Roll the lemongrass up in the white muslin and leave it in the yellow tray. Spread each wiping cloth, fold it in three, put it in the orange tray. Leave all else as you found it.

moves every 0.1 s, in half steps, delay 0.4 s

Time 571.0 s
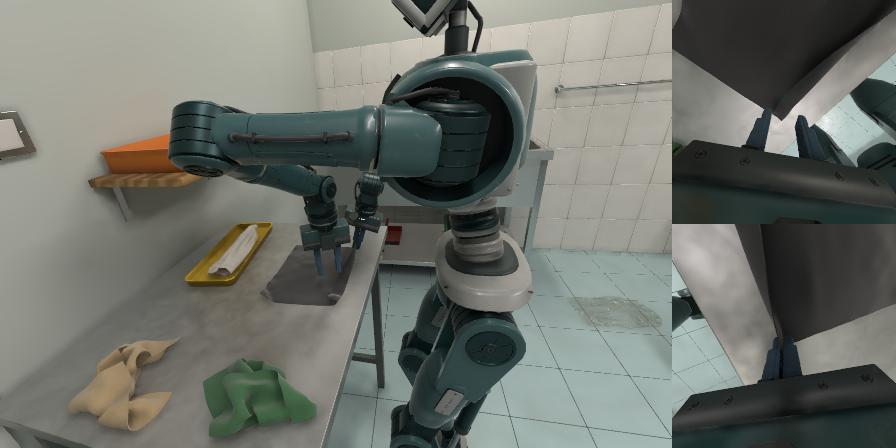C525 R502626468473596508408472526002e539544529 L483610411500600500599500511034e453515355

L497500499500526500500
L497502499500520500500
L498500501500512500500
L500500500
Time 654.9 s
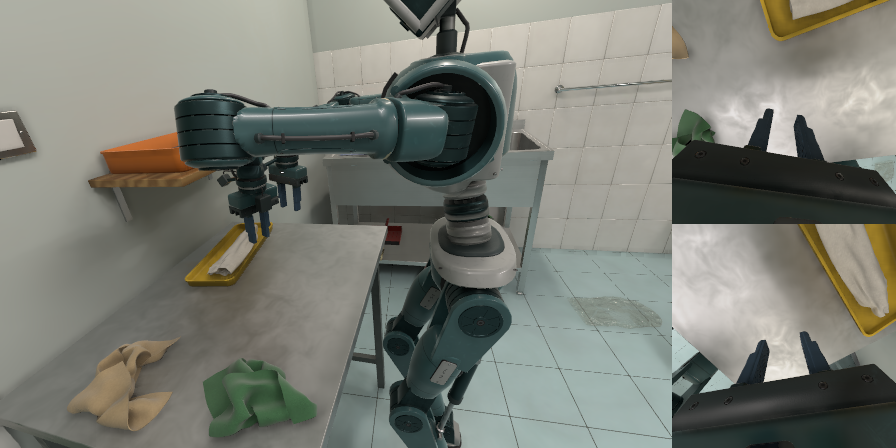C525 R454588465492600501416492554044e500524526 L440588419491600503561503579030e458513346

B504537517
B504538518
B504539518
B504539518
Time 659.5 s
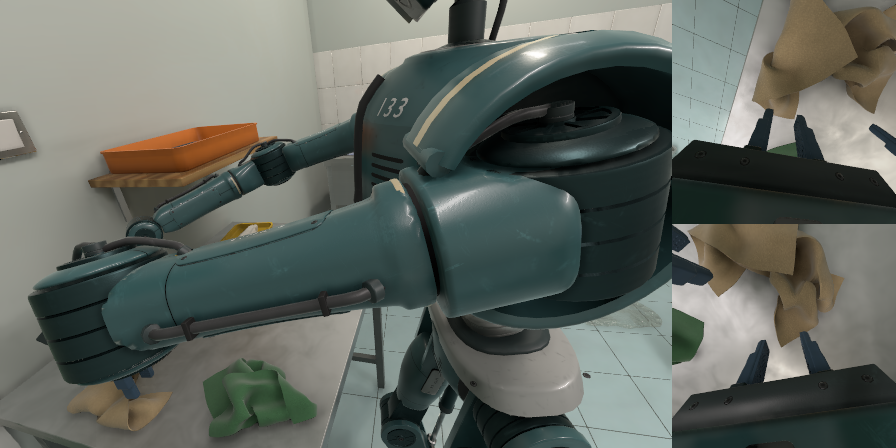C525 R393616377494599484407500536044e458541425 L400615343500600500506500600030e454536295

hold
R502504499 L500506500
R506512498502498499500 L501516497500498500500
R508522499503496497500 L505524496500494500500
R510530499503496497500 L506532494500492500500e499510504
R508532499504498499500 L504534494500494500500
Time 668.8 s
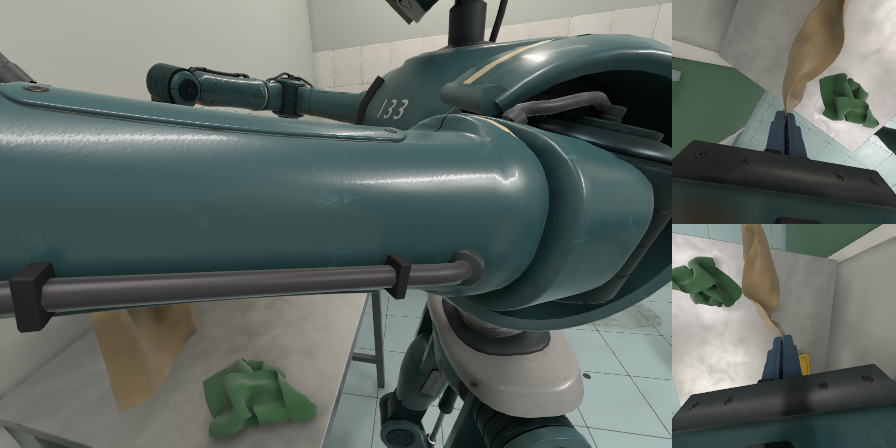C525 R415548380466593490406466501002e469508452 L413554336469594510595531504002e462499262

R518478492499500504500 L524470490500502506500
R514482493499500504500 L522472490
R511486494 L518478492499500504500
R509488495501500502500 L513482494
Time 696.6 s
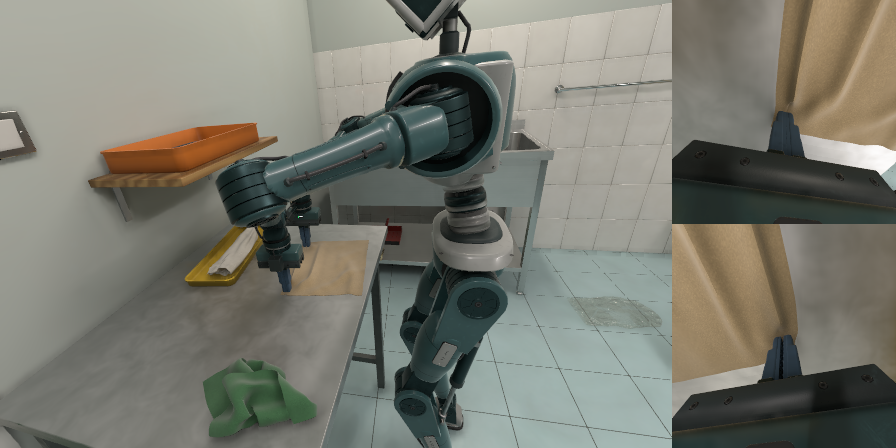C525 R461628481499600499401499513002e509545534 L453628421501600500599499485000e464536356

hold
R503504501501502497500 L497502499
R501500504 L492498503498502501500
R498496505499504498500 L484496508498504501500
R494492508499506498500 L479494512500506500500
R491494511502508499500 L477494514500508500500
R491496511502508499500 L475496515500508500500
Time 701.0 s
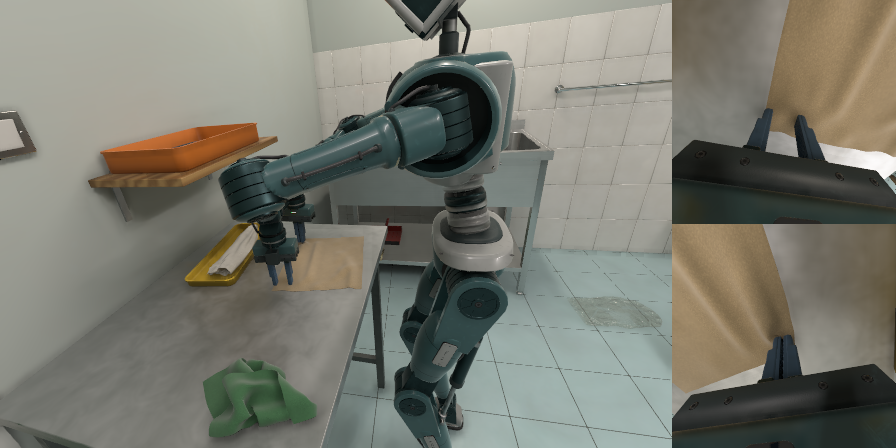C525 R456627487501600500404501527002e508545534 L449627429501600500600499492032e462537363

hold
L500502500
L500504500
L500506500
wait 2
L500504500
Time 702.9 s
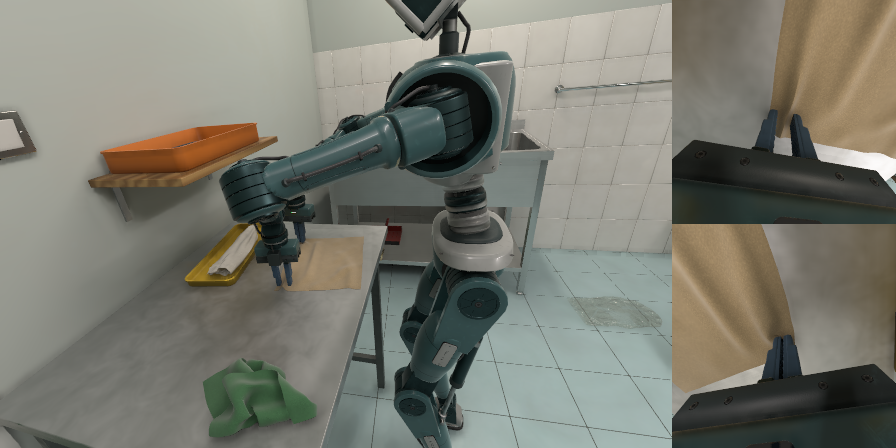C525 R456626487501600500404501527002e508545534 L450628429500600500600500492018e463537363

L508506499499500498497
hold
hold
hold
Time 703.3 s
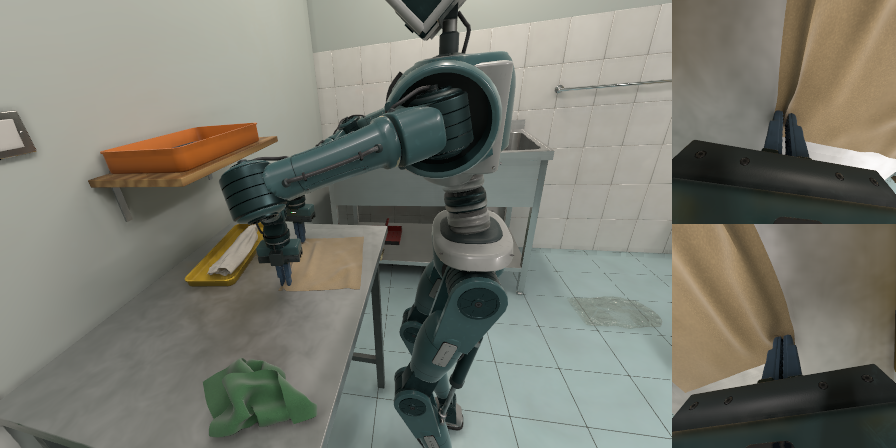C525 R456626487501600500404501527002e508545534 L451628429500600500600500491003e463537363

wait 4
R501500504 L498504501500502500500
R502500506500498500500 L491502503500506500500
R501500508500494500500 L483500506500508500500
R501500508498494501500 L480498509498510501500
R499500509 L478496510498512501500
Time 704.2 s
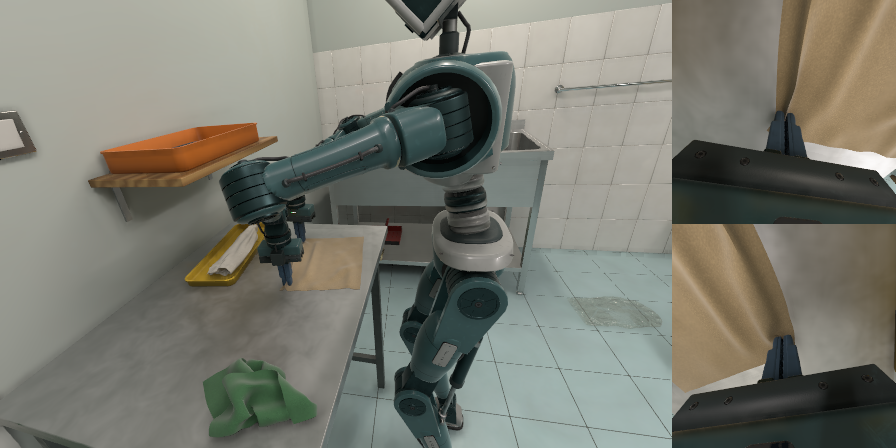C525 R456626487501600500404501527002e509545534 L452628429501600500600499491002e463537363

R499500509500500500500 L477494512500512500500
R497500510 L475496513500510500500
R495500510 L474498511501510502500
R493500511500502500500 L472498512501508502500
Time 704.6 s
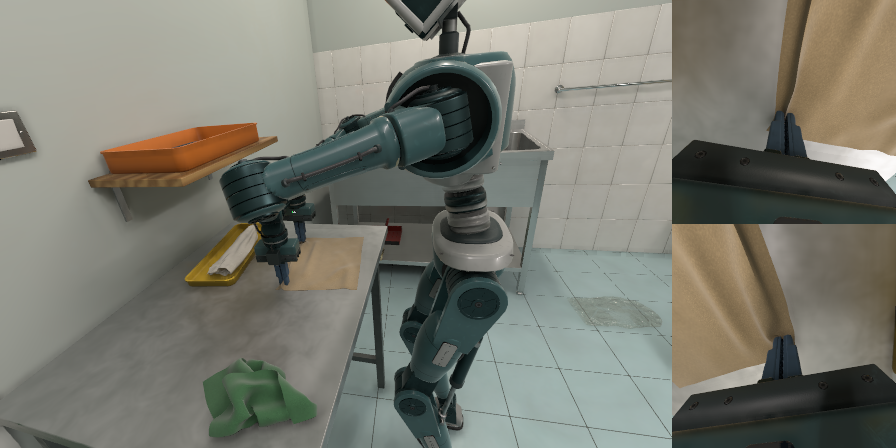C525 R457626488500600500403500524002e510544535 L449627430500600499599500485002e462537365

R492500509500506500500 L473500513500508500500
R492500507500506500500 L479500512500506500500
R494502506500504500500 L486500507500506500500
L492500503
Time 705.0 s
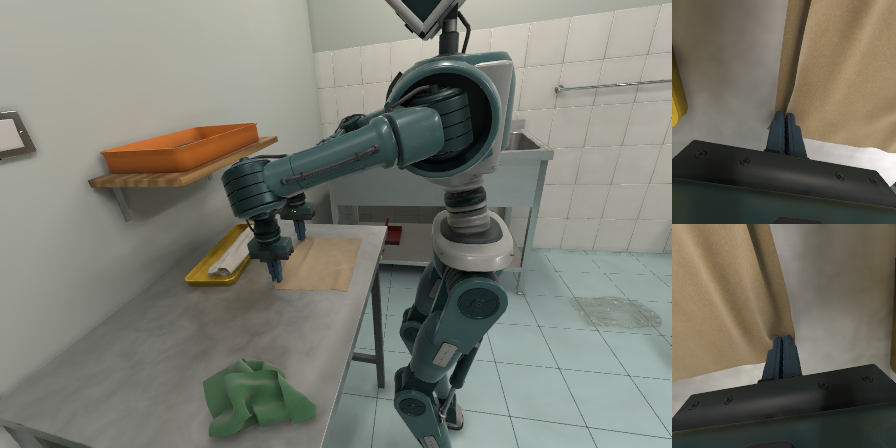C525 R456626490501600500403501524002e510544536 L443627433500600500597500477002e462538368

R498500501
hold
L500500500
hold
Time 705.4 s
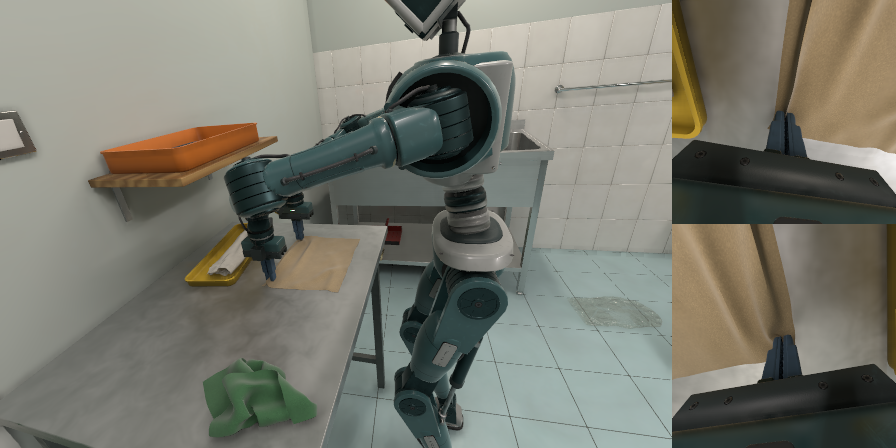C525 R454627492501600500404501527002e510545535 L439626435500600500596500473002e462538371

R502496499501500504500 L500494500501500504500
R502490499503500508500 L503488501503500508500
R504486499504500511500 L502484499504500511500
R504484499505500513500 L504482501504500511500e497478486
R508480499505500515500 L508478499505500515500
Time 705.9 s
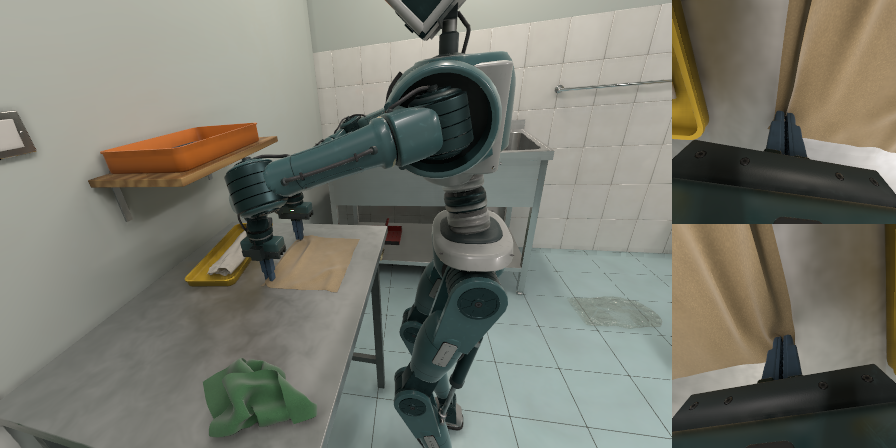C525 R454626492499600500404499527002e510544536 L439626435499600500596501473002e462538371

R512478498505500515500 L512476498504500518500
R515480495504500518500 L516478497504500518500
R518482496504500518500e515484520 L518482496506500517500
R521484495506500517500e515488518 L520486495506500517500
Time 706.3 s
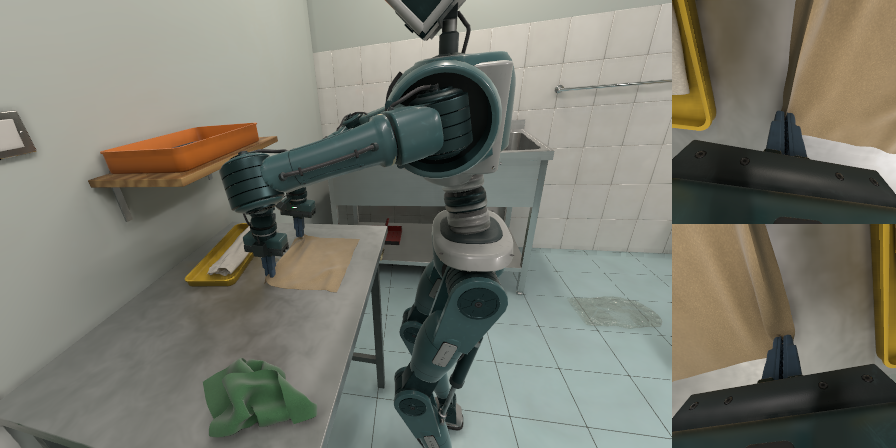C525 R455623492490599503404489527002e512542539 L440622435490599503596511473002e461534367

R523488494506500517500 L521488493504500518500
R523492494506500517500 L523492492504500518500
R523496494506500517500 L523496494504500518500
R525502493506500519500 L525500493506500517500
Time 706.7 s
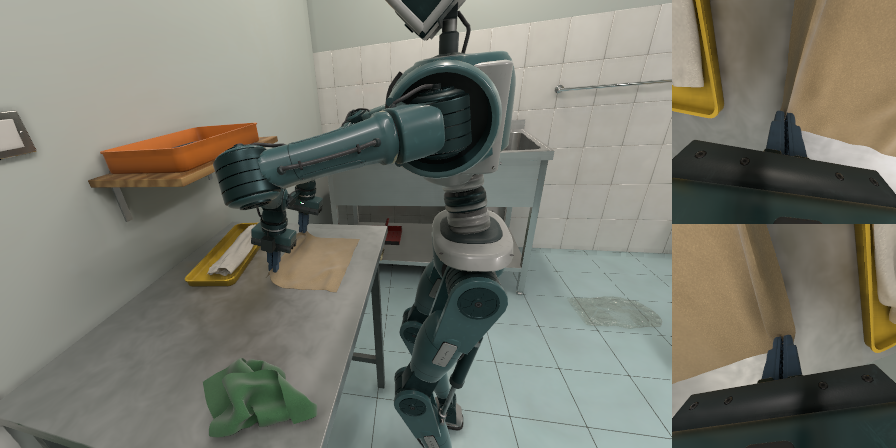C525 R459618491477597506407476526002e516540543 L443618434477597507593524474002e462531363

R525506493506500519500 L525504493506500519500
R526512495506500517500 L527510493504500518500
R528518495505500513500 L527518493503500516500
R523522494503500508500 L523524494
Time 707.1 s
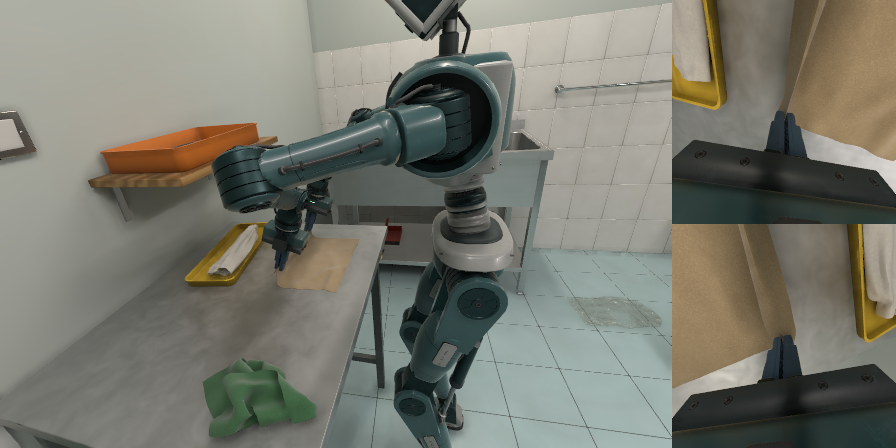C525 R464617489464593510411463525002e519541546 L449617433464593510589537475002e462532360

R518526496 L516526497
R509524497 L510524499
R506520498 L506520498
R502512499 L504510499
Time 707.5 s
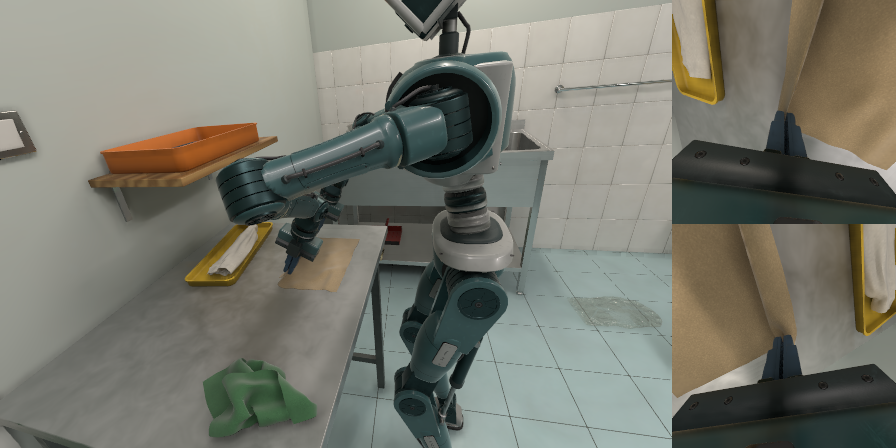C525 R470621488455588512415453524002e522545547 L454620431455588512585547476002e463537359

hold
hold
hold
R503498501501500502530 L502500499501500502530
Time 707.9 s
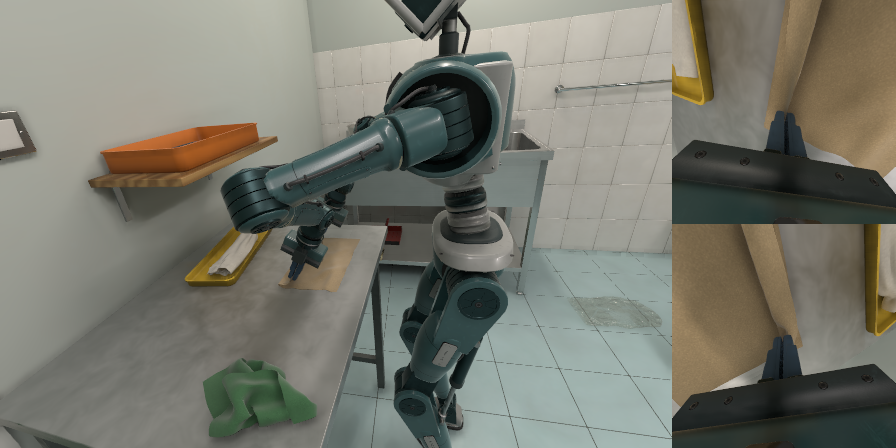C525 R471625488455588512415453524002e522548546 L456624431455588512585547476002e464540359

R504498501
R506500500 L506500498e498494501
R506500498 L506498498
R506500498 L506498498
R506498498 L506498498
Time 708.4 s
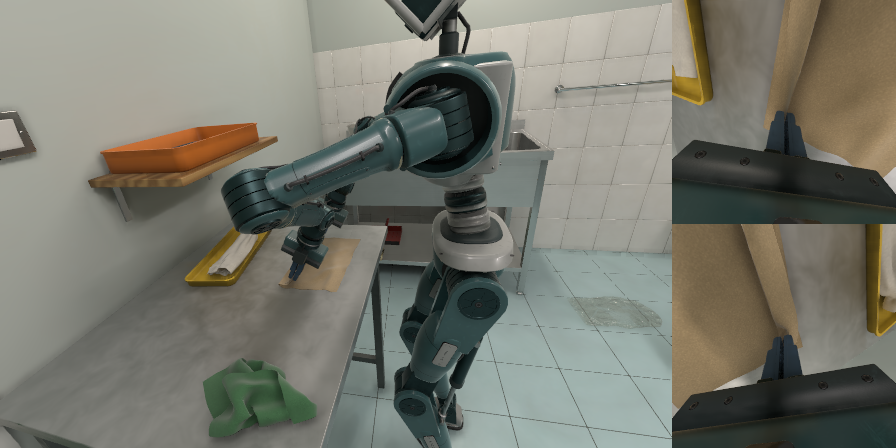C525 R471625488454588513415453524011e523548546 L456624431454588513585547476011e464540359

R506498498 L506498498502500499500
R506498498499502498500 L506498498501500497500
R511494496498502494500 L511494496498500494500
R519486494496500489500 L520486495496500489500
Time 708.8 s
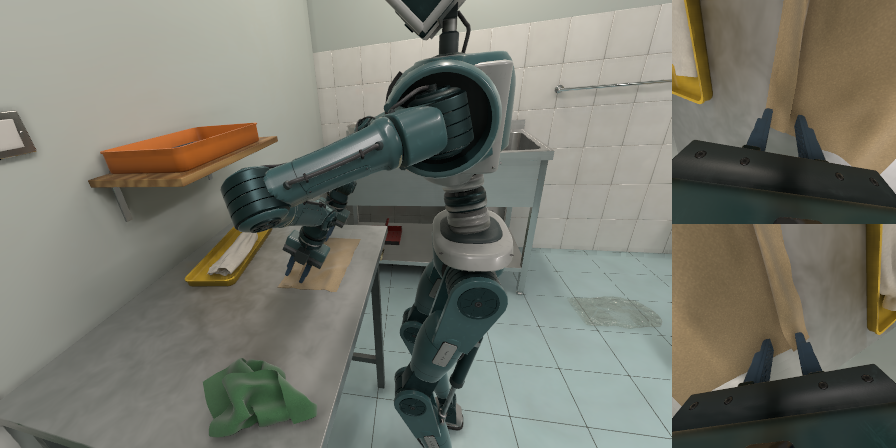C525 R473625487454588513415453524032e523548546 L457624430454588513585547476032e464539360

R529478492494498483500 L529478492494500483500
R537476490494500477500e496476508 L535476490494500477500
R538476487493500475500e493476504 L536478488493500475500
R538478487492500475500e498478507 L534478488493500475500
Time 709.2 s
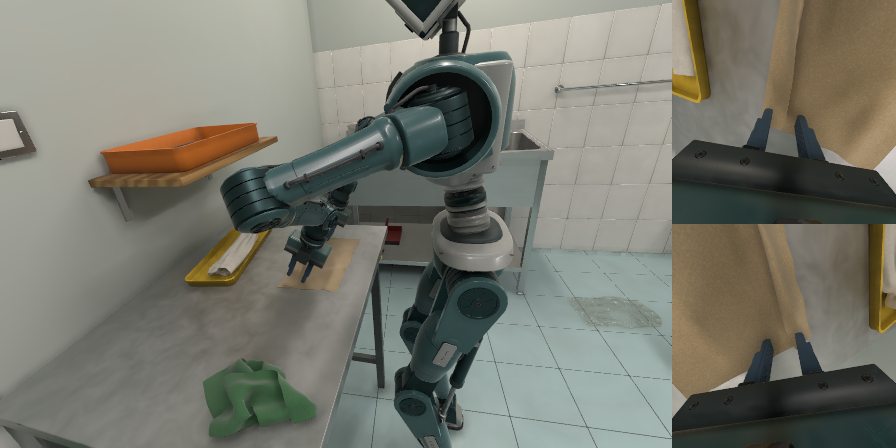C525 R475623487457589512414455525032e523547547 L459623430457589512586545476032e464538359

R537480490492500475500 L535480490492500475500
R538482489493500475500 L537482490492500475500
R540492486493500475500 L537490490493500475500
R542500486492500475500 L536500488493500475500
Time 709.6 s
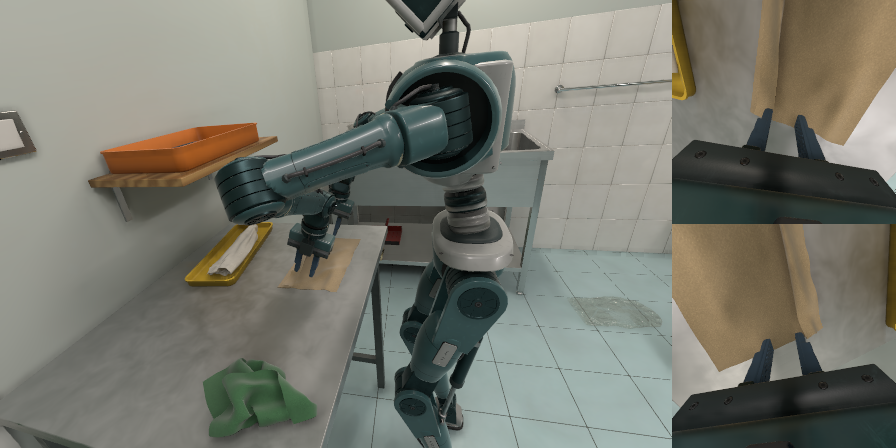C525 R482618485472596508408471526032e523542548 L467618428472596508592529474032e463533357

R536504488493500479500 L530504490493500479500
R525504493495500485500 L523504494495500485500
R513504495 L512502498497500492500
hold
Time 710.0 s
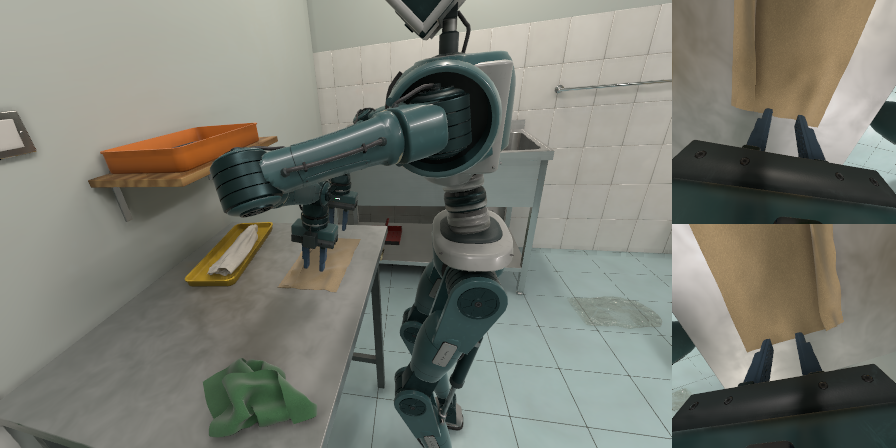C525 R491616482490599503404490527032e523541549 L474615425490599503596510474032e463531356

hold
hold
R483500506 L484502503
R465500510 L467504509
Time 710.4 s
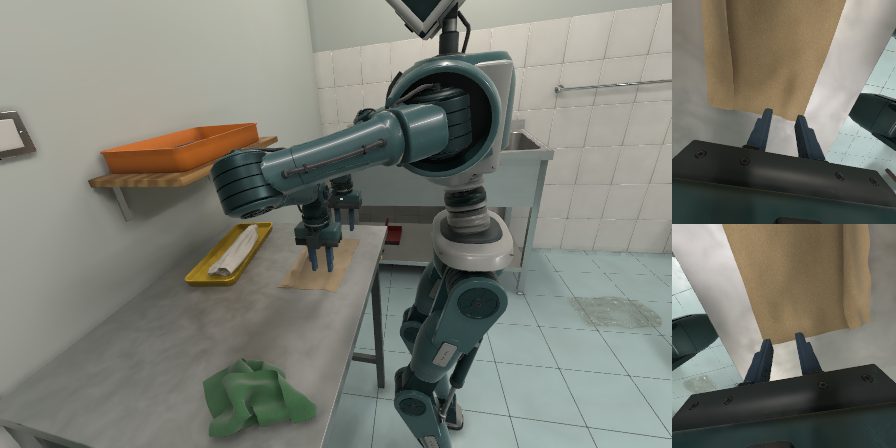C525 R496616481499600500404499527032e523541549 L478615424500600500596500473032e463532356

R448502514 L452506514e496492512
R440502516499500498500 L444506517
R434502518 L441506518
R434502518 L441506518
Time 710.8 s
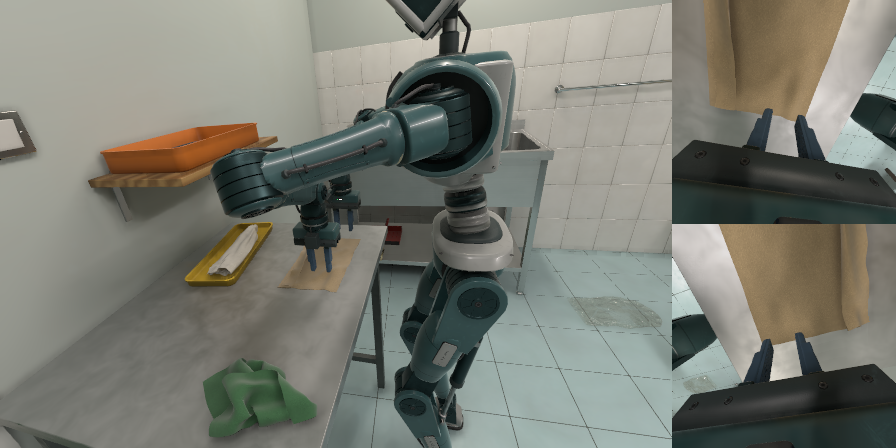C525 R492616482499600500404499527032e522541548 L475616425500600500596500473032e463532356

R435502520 L441506518
R436500518e478492484 L443504518500500500500
R446502514 L452504514
R462502511 L465504510
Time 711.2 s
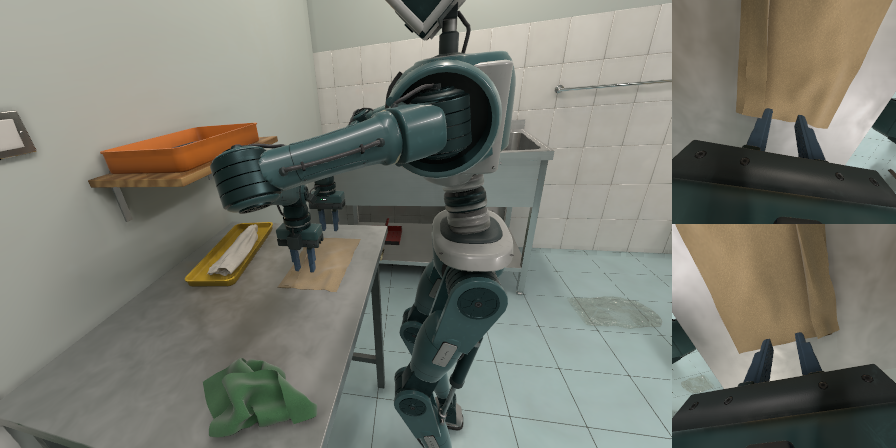C525 R479617485500600500404500527032e519540546 L463617429500600500596500473032e462531360

R479500507 L481502506
hold
hold
hold
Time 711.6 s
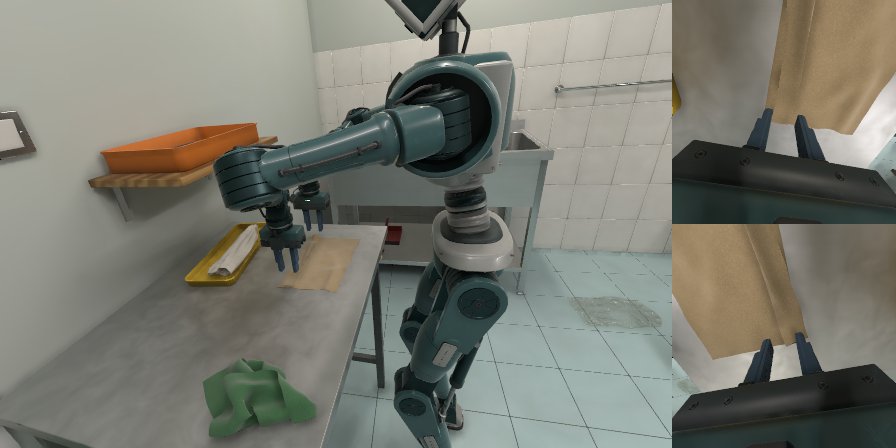C525 R467618488501600500404501527032e515540543 L452618432500600500596500473032e462532363

hold
L501506497500500500508
L502514495
L502520493
L502524493
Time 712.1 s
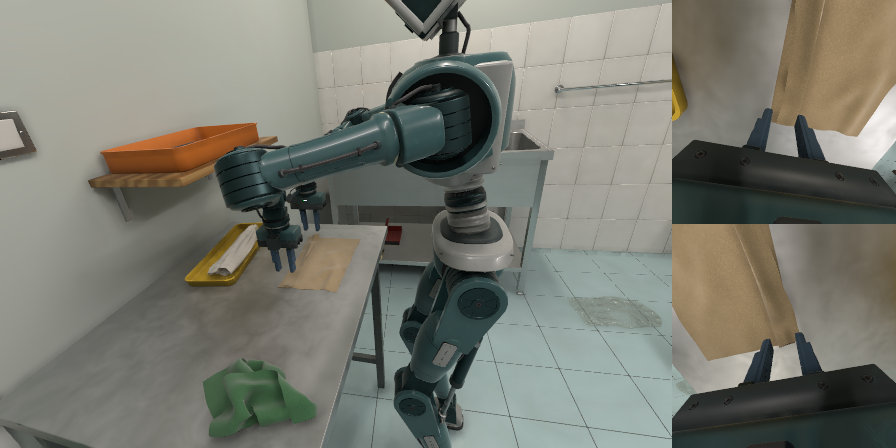C525 R466618489500600500404500527032e514540542 L452618432500600500596500473032e462533364

L504524492
L502524495e501508504
L501520497e500504506
L502516499
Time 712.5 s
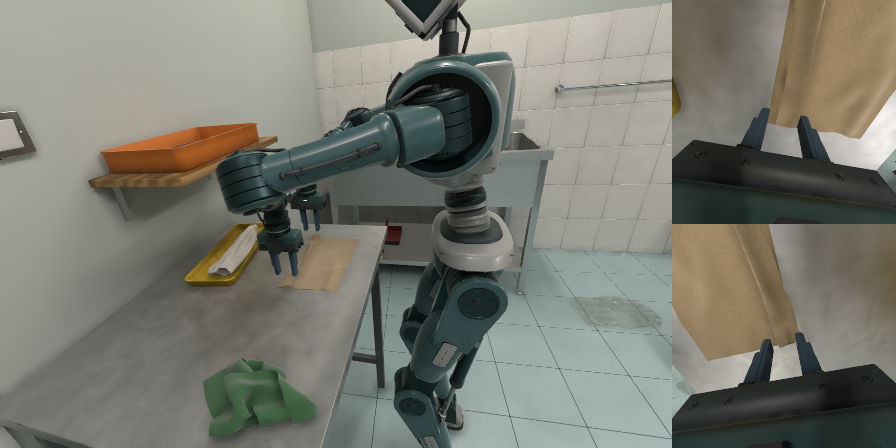C525 R466618489500600500404500527032e514540542 L452622431500600500596500473040e462535363

L504510499
L506504498
L509500497
L511498496
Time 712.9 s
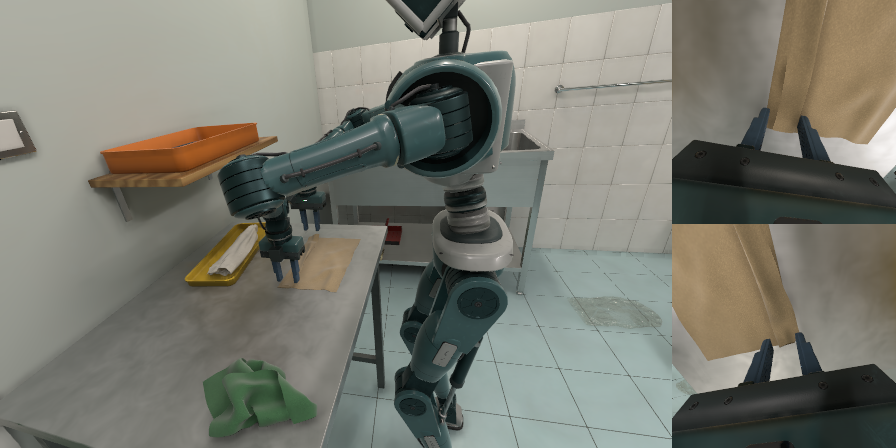C525 R466618489500600500404500527032e514539542 L453626430500600500596500473040e462536364

L511496496
L511494496
L512492498
L510490499
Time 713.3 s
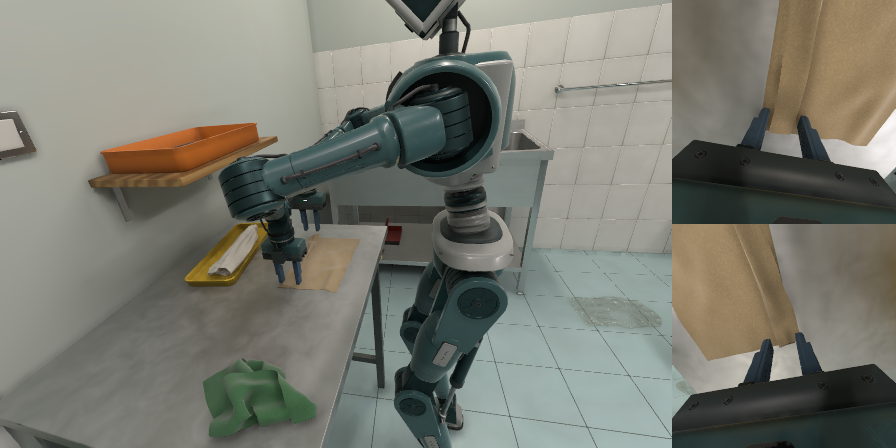C525 R466618489500600500404500527032e514540542 L455627430500600500596500473040e462536363

L509490497
L509490497
L511492496
L511496496
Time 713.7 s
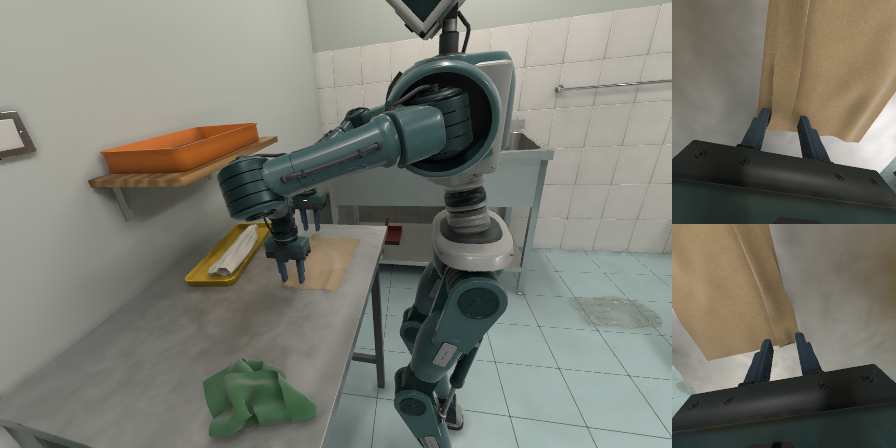C525 R466618489500600500404500527032e514539542 L457625429500600500596500473040e462535362

L509498497
L506498498
hold
hold
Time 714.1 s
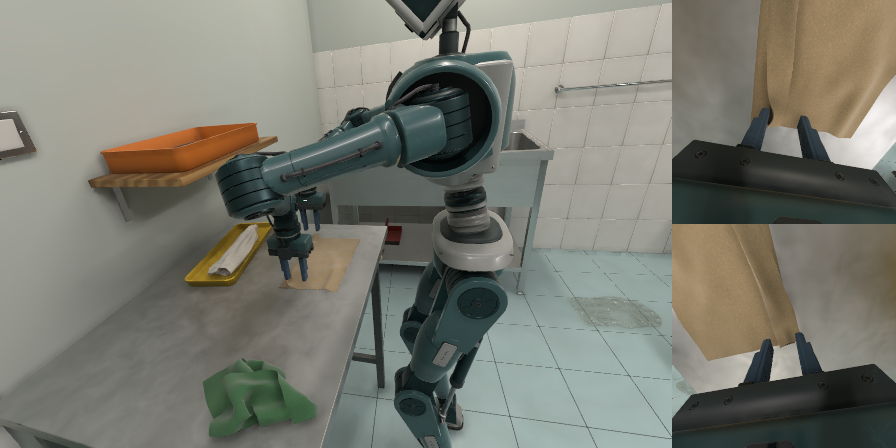C525 R466618489500600500404500527032e514539542 L459624428500600500596500473040e462535361

hold
L502502499500502500492
L503502501
L503504501
L501504502500500500492
L500504500
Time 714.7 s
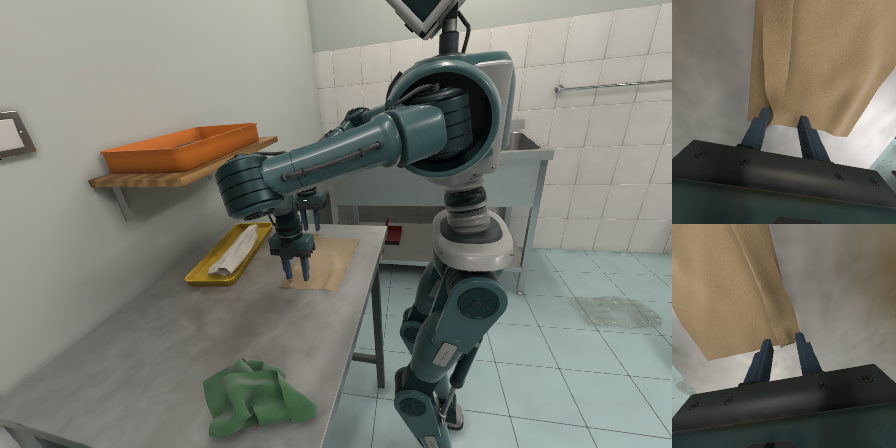C525 R466618489500600500404500527032e514539542 L460623428500600500596500473040e463535360

L498504501500500500492
L498504501
L496502501499500498493
hold
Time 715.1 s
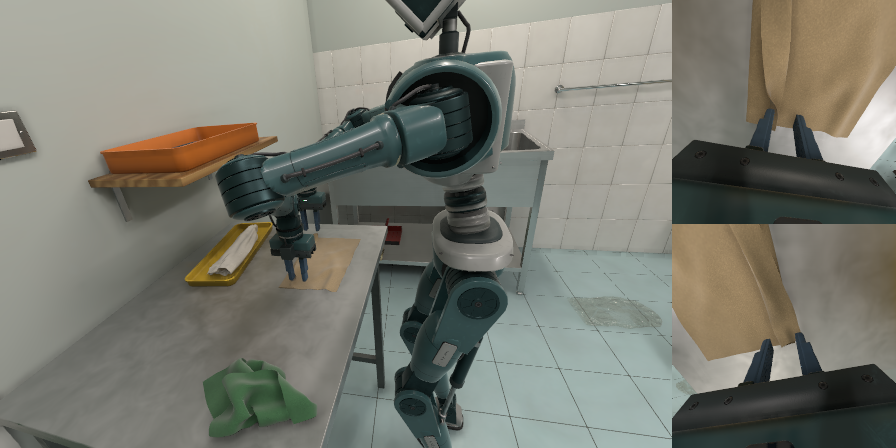C525 R466618489500600500404500527032e514539542 L460624428500600500596500472024e463535361

L496500501500500500497
hold
L500502500500500500497
hold
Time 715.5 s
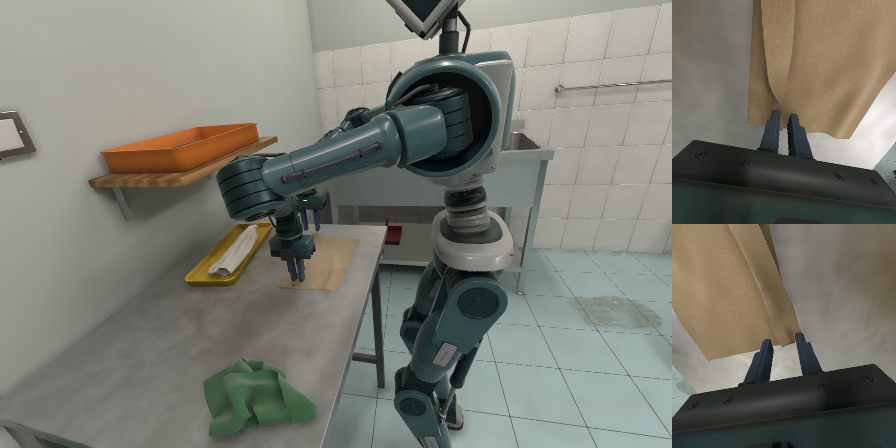C525 R466618489500600500404500527032e514539542 L460625428501600500596499472009e463535361

L500500500
hold
hold
L499502498
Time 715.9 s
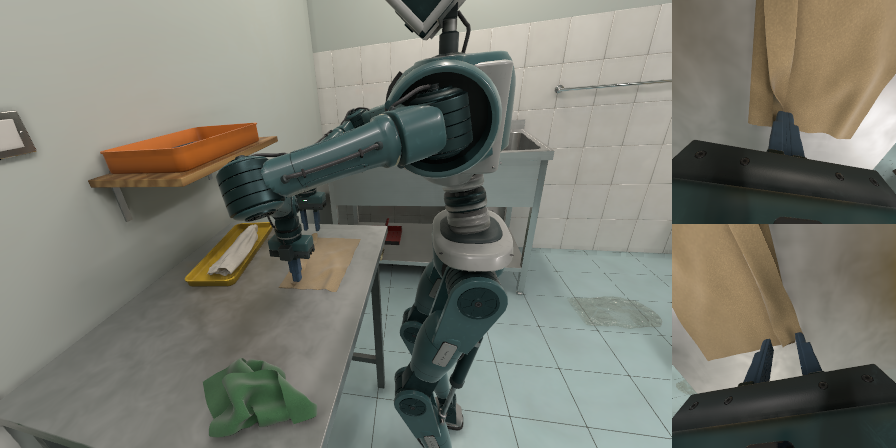C525 R466618489500600500404500527032e514539542 L459625428501600500596499472000e463536361

L501504496501500502500
L501504496
L501504497500498500500
hold
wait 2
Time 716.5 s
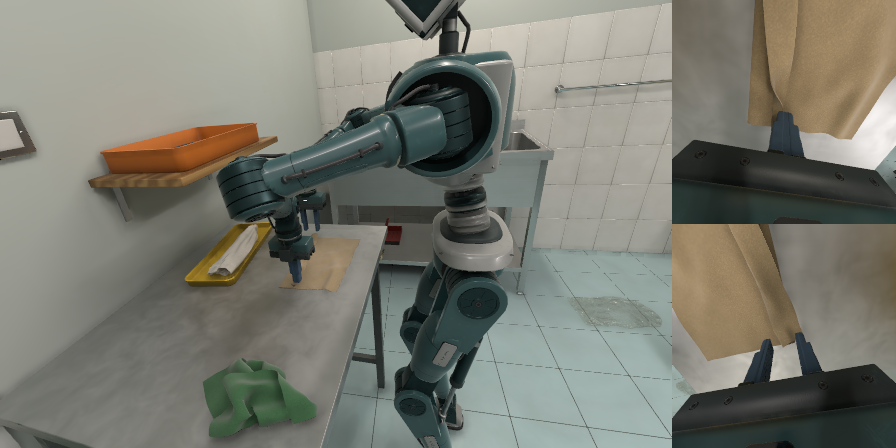C525 R466618489500600500404500527032e514539542 L459625428500600500596500472000e463536361

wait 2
L500502500
hold
L502502499
L504500499
L508500497
L508502497
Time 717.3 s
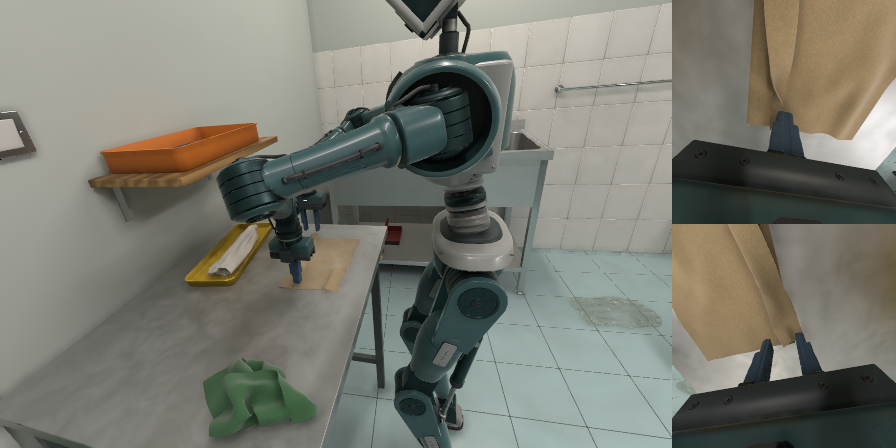C525 R466618489500600500404500527032e514539542 L459626428500600500596500473000e463536361

L508502497
L508500497
L508500497
L508502497
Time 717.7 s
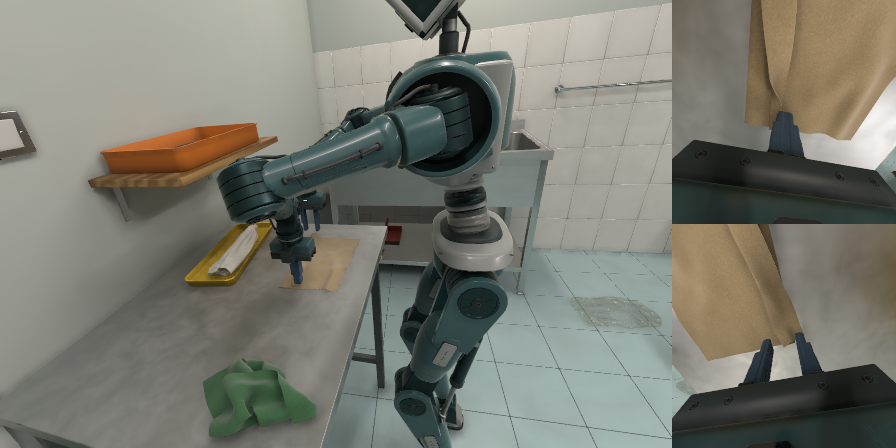C525 R466618489500600500404500527032e514539542 L461626427500600500596500473000e463536360

L508502497
L508500497
L508500497
L508500497
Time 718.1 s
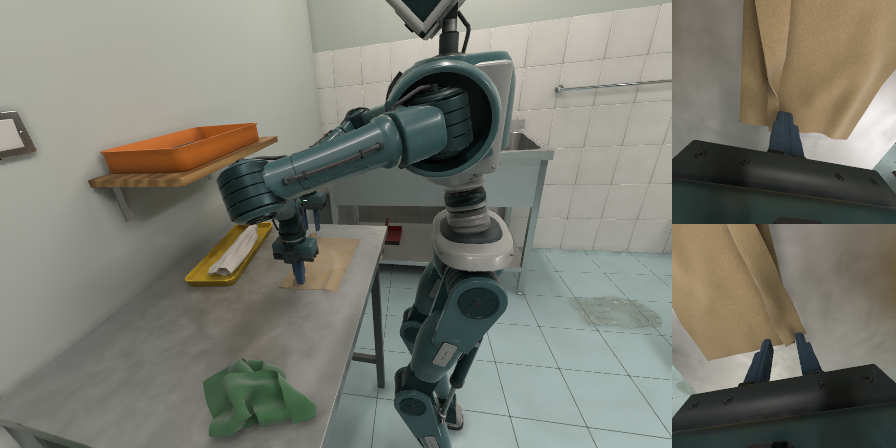C525 R466618489500600500404500527032e514539542 L462626427500600500596500473000e463536360

L508500497
L508502497
L506502498
hold
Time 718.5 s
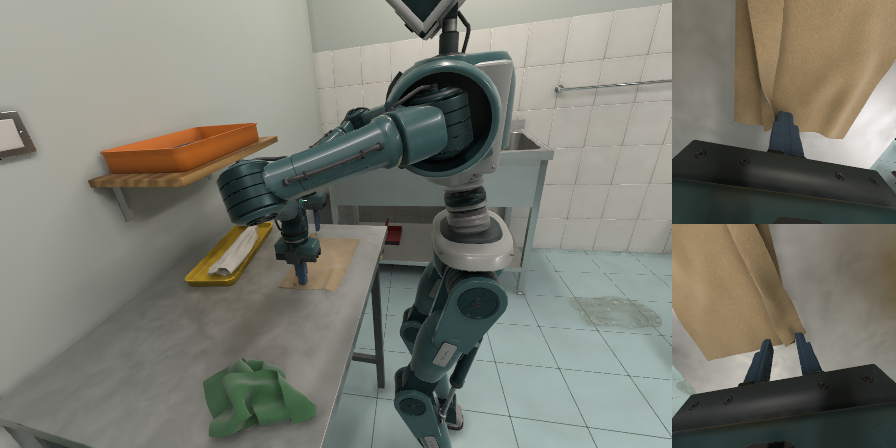C525 R466618489500600500404500527032e514539542 L464626426500600500596500473000e463537359

hold
hold
hold
hold
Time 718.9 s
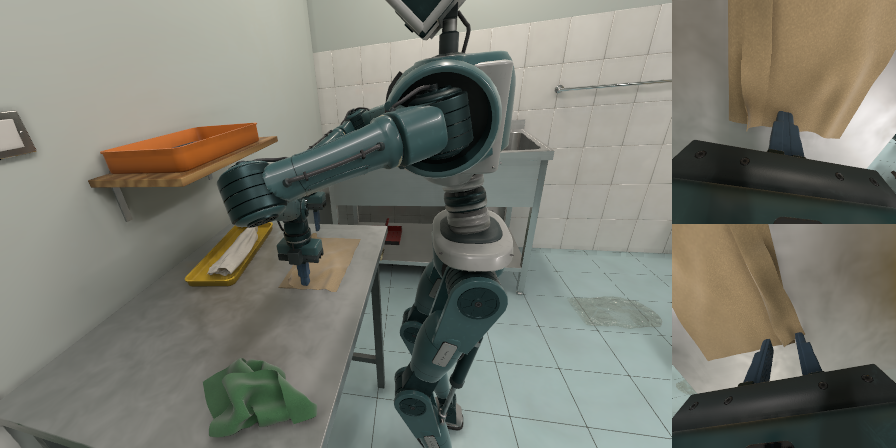C525 R466618489500600500404500527032e514539542 L465627426500600500596500473000e463537359

L498492501500500500540
L497484503
L495476504
L494472502
L492472503
L489476504
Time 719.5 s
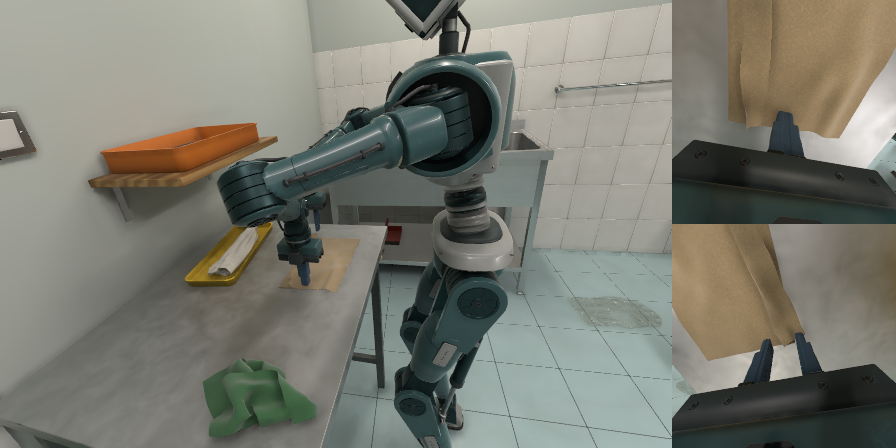C525 R466618489500600500404500527032e514539542 L465626426500600500596500473006e463536359

L479484507
L474494509
L469498508
L469500508
